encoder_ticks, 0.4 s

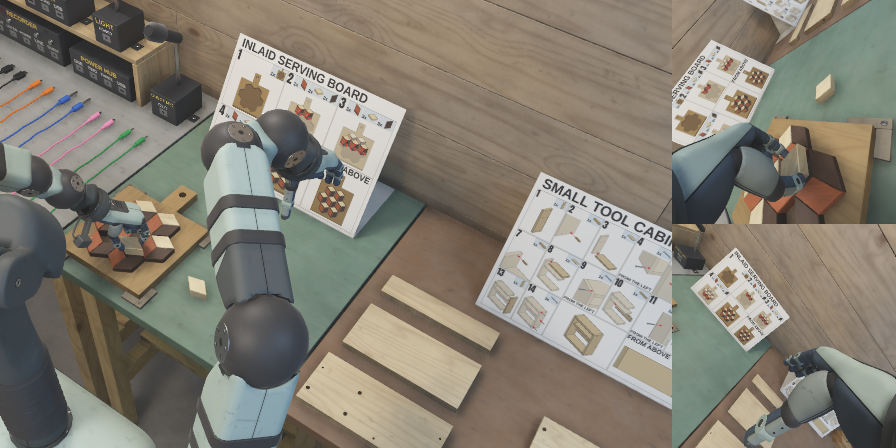R joints 161 4 52 74 66 -42 -23, 503 -62 415, 0 0 -100, 100 0 0, 81, tips 13 -10 103, 18 89 104, 3 90 105, -11 90 102. L joints 149 43 -4 113 0 -7 -64, 487 309 58, 0 0 -100, -87 50 0, 15, tips 12 -20 104, 12 -58 105, 5 -37 53, -9 -36 47. Torso joints 688. Base. Camera -133 -423 1145, 61 29 -73, 53 -84 10
3879,2095,2642,2886,2801,1572,1786,81,13,-10,103,18,89,104,3,90,105,-11,90,102,3738,2535,2008,3338,2051,1973,1314,15,12,-20,104,12,-58,105,5,-37,53,-9,-36,47,688,0,0,2048

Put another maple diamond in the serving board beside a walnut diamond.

3879,2095,2642,2886,2800,1572,1786,81,13,-10,103,18,89,104,3,90,105,-11,90,102,3736,2541,2005,3347,2045,1993,1304,0,13,-33,101,14,-45,101,5,-38,53,-9,-36,47,688,0,0,2048
